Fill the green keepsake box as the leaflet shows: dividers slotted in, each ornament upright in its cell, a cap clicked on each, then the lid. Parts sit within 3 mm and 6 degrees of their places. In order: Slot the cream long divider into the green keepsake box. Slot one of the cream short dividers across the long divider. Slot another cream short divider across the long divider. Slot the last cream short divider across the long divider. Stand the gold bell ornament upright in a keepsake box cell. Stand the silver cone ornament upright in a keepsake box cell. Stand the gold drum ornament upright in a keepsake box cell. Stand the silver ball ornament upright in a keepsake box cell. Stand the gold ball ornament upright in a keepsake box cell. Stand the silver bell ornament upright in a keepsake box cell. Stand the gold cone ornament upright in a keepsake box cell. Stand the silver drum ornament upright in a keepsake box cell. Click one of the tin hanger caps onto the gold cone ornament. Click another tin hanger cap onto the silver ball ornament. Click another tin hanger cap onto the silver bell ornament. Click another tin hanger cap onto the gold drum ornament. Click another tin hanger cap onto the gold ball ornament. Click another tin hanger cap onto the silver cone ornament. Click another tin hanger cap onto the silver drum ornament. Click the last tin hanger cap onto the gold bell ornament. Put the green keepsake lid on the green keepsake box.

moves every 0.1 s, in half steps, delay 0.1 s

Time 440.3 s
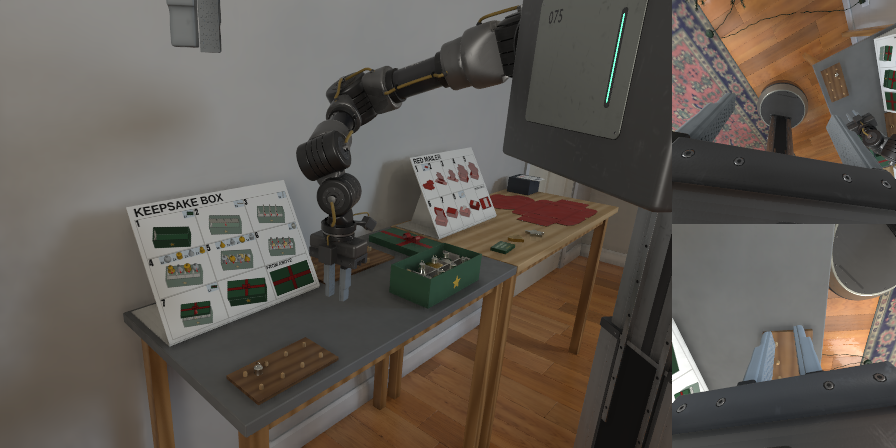C518 R501611465500600500582500442024e508516519 L467497363500600500491500600110e520429329

R409504418
R409502418
R412504421
R417504427
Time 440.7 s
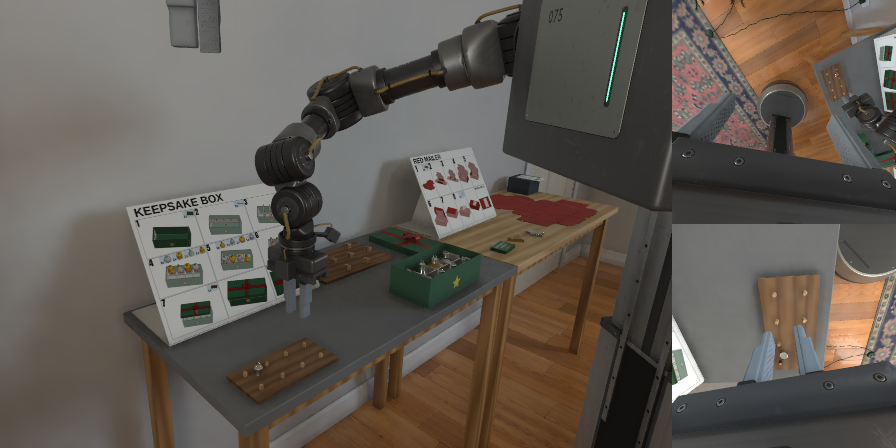C518 R480612447500600500582500442024e498516500 L467497363500600500491500600110e520429329

R424502431
R444500449
R463500466
R483502485
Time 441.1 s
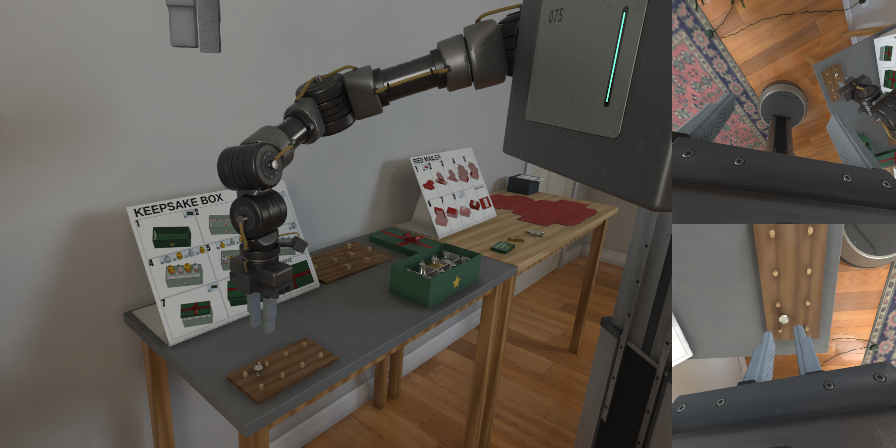C518 R467613435500600500582500442024e494516482 L467497363500600500491500600110e520429329

hold
hold
hold
hold
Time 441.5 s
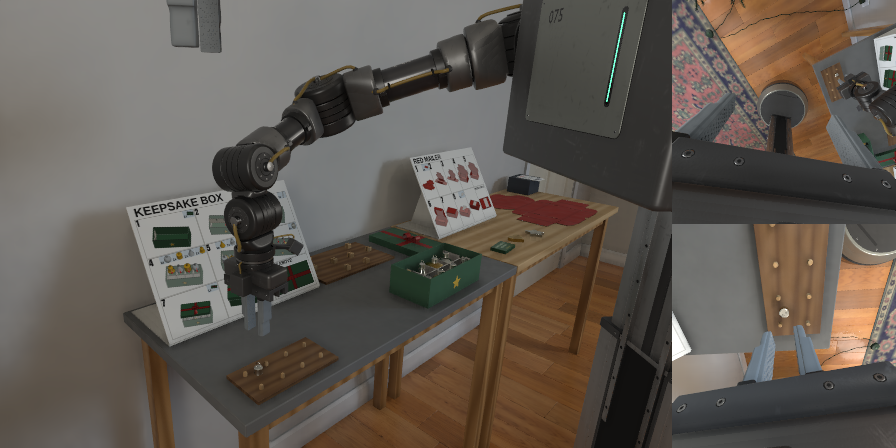C518 R465613433500600500582500442024e493516479 L467497363500600500491500600110e520429329

R500510500
R500526500
R501552501
R501572501
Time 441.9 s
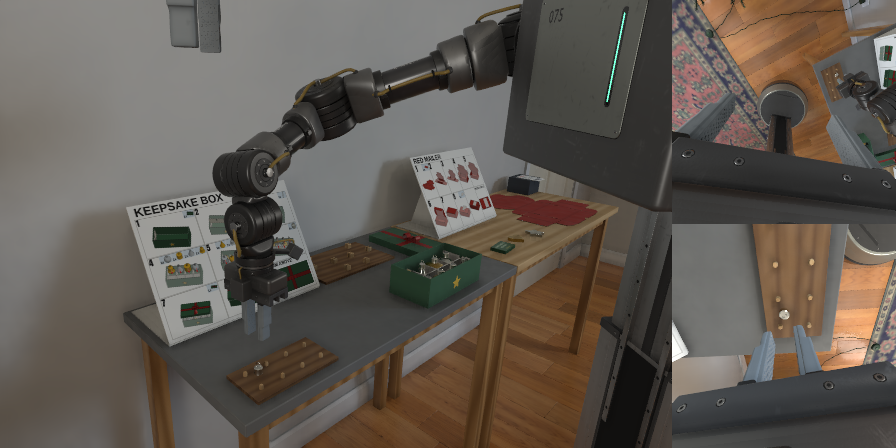C518 R465616433500600500582500442024e494518479 L467497363500600500491500600110e520429329

R501578501e514542471
R501570499e514536471
R499550499
R501534499
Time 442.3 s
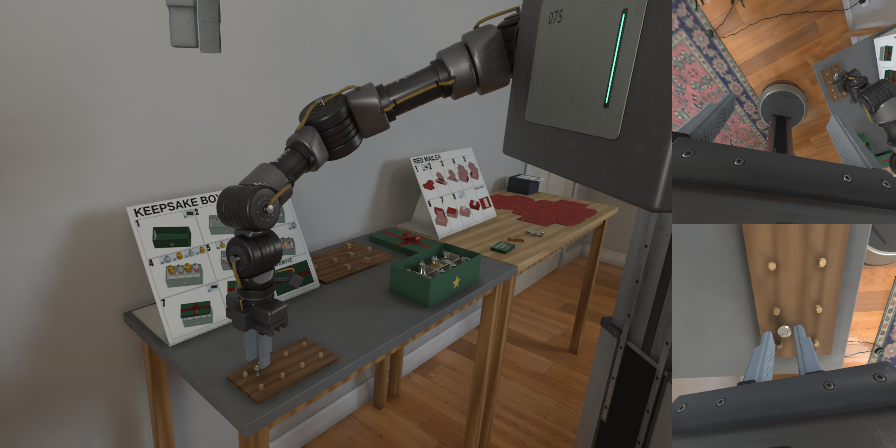C518 R465631433500600500582500442024e496526473 L467497363500600500491500600110e520429329

R500516500
hold
hold
R500500500500500500476
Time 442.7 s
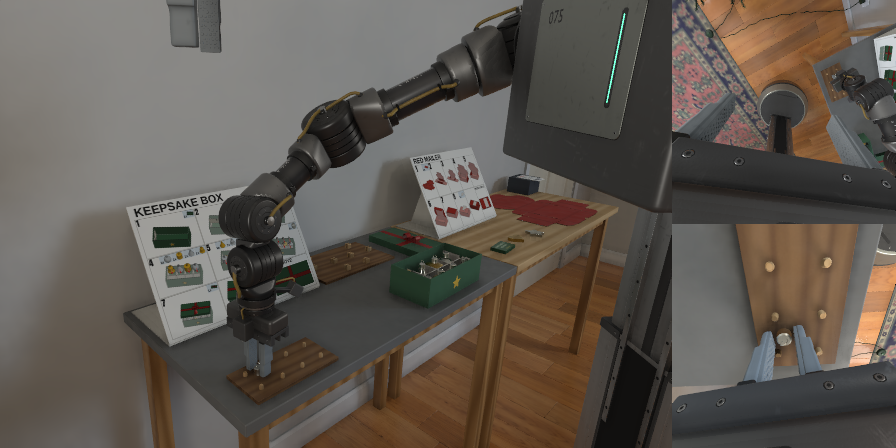C518 R465634434500600500582500442024e498529471 L467497363500600500491500600110e520429329

hold
hold
hold
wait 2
R500486500
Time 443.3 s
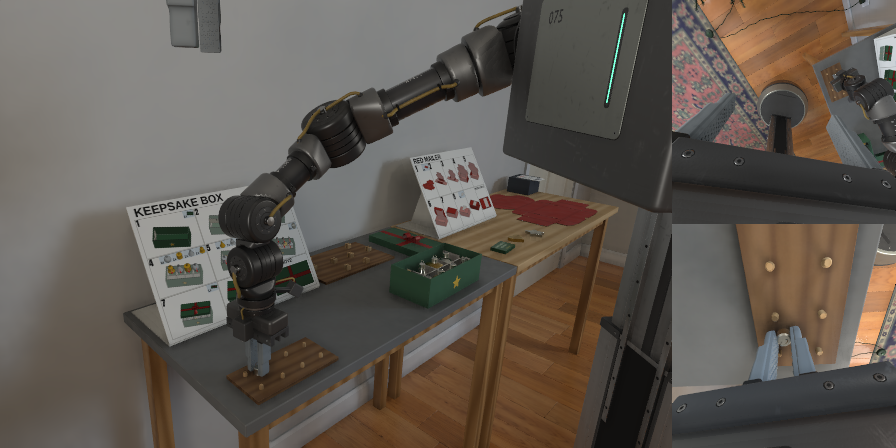C518 R465634434500600500582500442016e498529470 L467497363500600500491500600110e520429329

R500468500
R500436500
R505414506
R527416529500498500500
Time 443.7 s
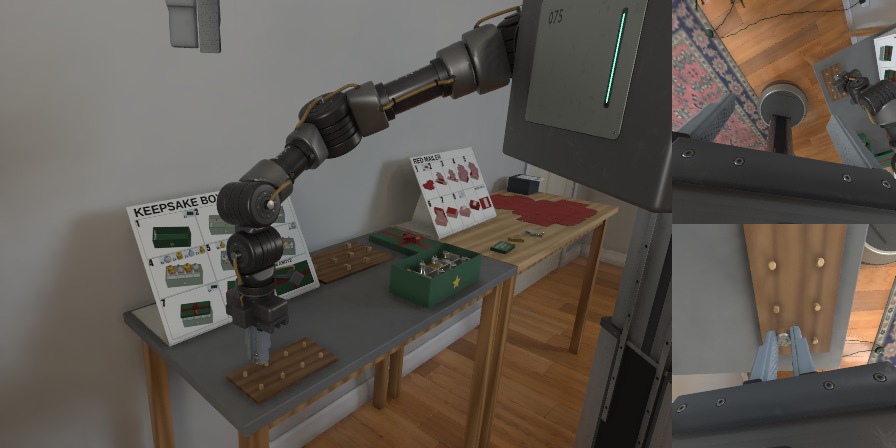C518 R465626434499600500582501442016e496525474 L467497363500600500491500600110e520429329

R549434555500494500500
R568460578499492499500e512472609
R579484590500490497500e525482611
R583498594500490497500e535492607
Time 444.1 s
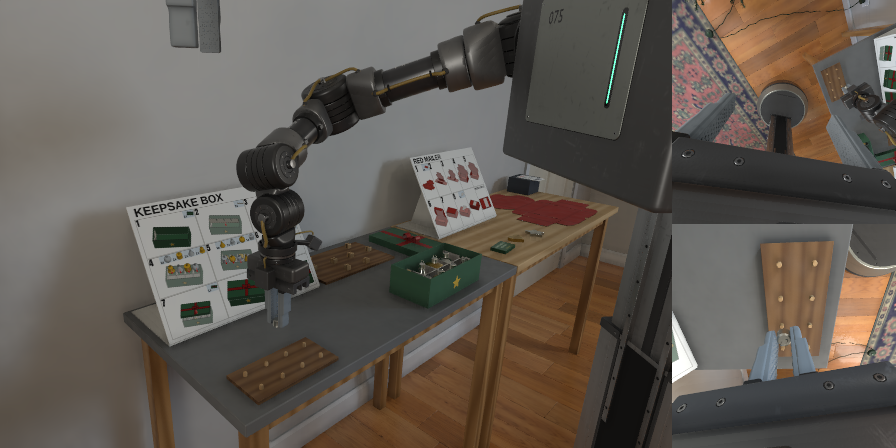C518 R476614445499600500584501446016e496517492 L467497363500600500491500600110e520429329

R582500593499490499500e542494603
R584498592500490500500
R584498592501490499500
R582498590501490499500
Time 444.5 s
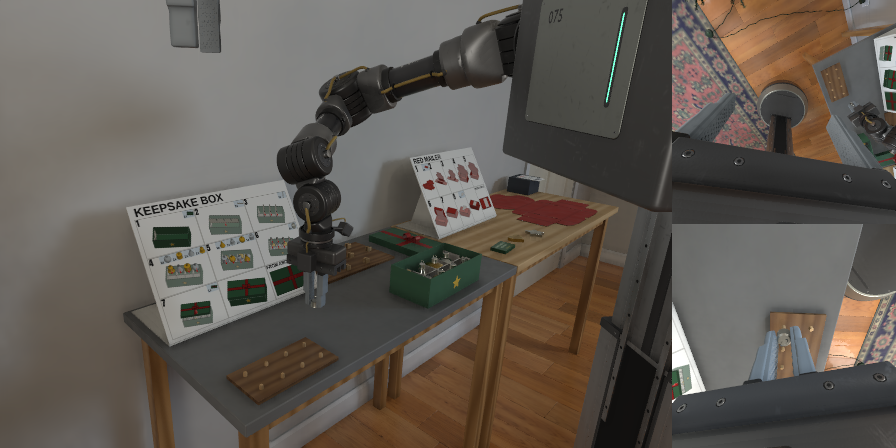C518 R492614464499600500588501452016e504515513 L467497363500600500491500600110e520429329

R581498592500490500500
R582498593500490500500
R582498593499490499500
R584498592499490499500
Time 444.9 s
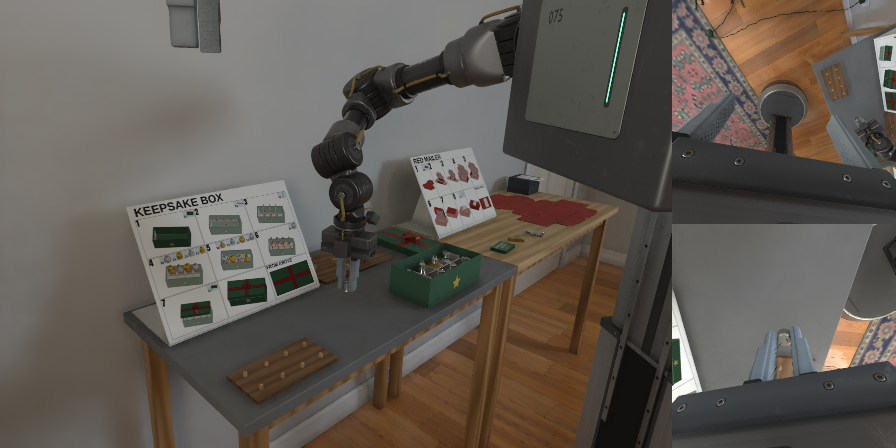C518 R509613482499600500591501458016e518513532 L467497363500600500491500600110e520429329

R584498592500490500500
R584498592500490500500
R581496592500490500500
R581496592500490500500
